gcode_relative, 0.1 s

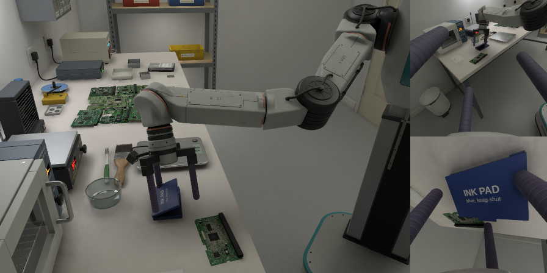R 708 -483 28, 22 34 -91, -35 -85 -40, 111. L 635 100 275, 10 -99 -7, -99 -10 3, 116. Camera 1182 -60 552, -73 -49 -48, -57 82 1

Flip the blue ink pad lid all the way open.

T1 G91 G1 X-0.3 Y1.8 Z1.5 A-1.9 B-0.4 C-0.2 S111.5
